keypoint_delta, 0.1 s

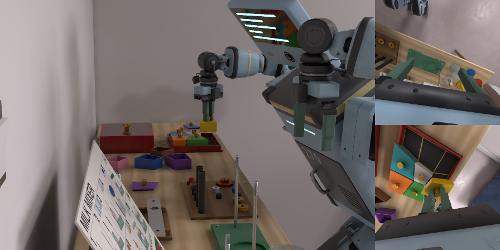R 80 431 2063, 0 100 0, 70 0 72, 14. L 259 278 1137, 0 100 0, 27 0 -96, 110. Base. Camera 537, 0 22 98, 100 -1 0

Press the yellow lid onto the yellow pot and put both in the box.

R499509501511501511491501490 L500500500 B500500500
